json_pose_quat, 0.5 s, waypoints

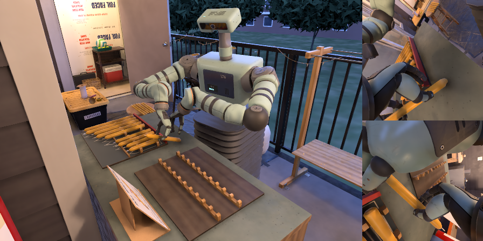R 511 -17 946, 43 -25 -87, 10 97 -23, 15, tips 13 26 104, 17 53 105, 3 53 105. L 408 -20 930, 24 9 -97, -6 99 8, 28, tips 13 -19 104, 18 -59 105, 3 -59 105. Base. Camera 1080 711 1468, -63 -64 -44, -70 71 -4
{"right": {"position": [0.511, -0.017, 0.946], "rotation": [0.225, 0.021, 0.966, -0.122], "gripper": 0.015, "thumb": [0.013, 0.026, 0.104], "index": [0.017, 0.053, 0.105], "middle": [0.003, 0.053, 0.105]}, "left": {"position": [0.408, -0.020, 0.930], "rotation": [0.121, -0.024, 0.991, 0.045], "gripper": 0.028, "thumb": [0.013, -0.019, 0.104], "index": [0.018, -0.059, 0.105], "middle": [0.003, -0.059, 0.105]}, "base": [0.000, 0.000, 0.000]}

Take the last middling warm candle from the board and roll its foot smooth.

{"right": {"position": [0.506, -0.014, 0.934], "rotation": [0.225, 0.021, 0.967, -0.122], "gripper": 0.000, "thumb": [0.015, 0.044, 0.097], "index": [0.017, 0.040, 0.101], "middle": [0.003, 0.048, 0.103]}, "left": {"position": [0.386, -0.023, 0.913], "rotation": [0.086, -0.034, 0.992, 0.083], "index": [0.018, -0.060, 0.105]}, "base": [0.000, 0.000, -0.001]}
